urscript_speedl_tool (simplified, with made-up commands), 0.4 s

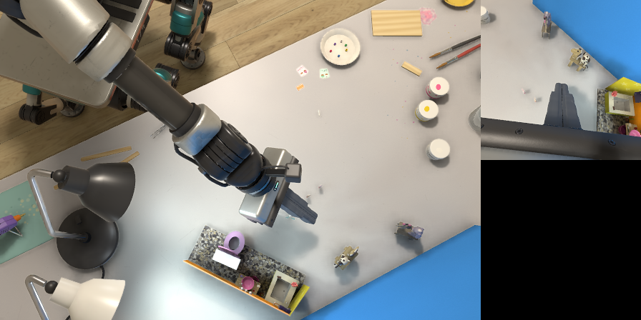R 136 837 76, 60 75 -30, -39 -6 -92, 0. Camera 907, 0 98 22, 100 0 0

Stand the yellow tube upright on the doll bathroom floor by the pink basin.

speedl(in_tool([-0.002, 0.076, 0.010, -0.44, -0.02, 0.54]), a=5)
rq_move(255)
